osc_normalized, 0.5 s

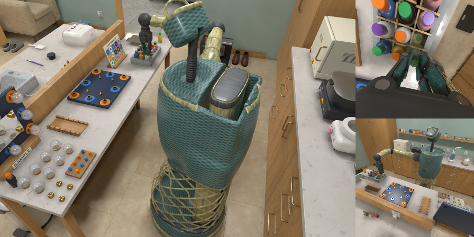R 621 -503 103, 0 1 -100, -98 -20 0, 18. Base. Camera -305 829 1015, 32 -64 -70, -89 -46 2

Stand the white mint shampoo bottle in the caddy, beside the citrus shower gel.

[0.002, 0.002, -0.044, -0.013, 0.001, -0.014, 0.47, 0.000, 0.000, 0.000]
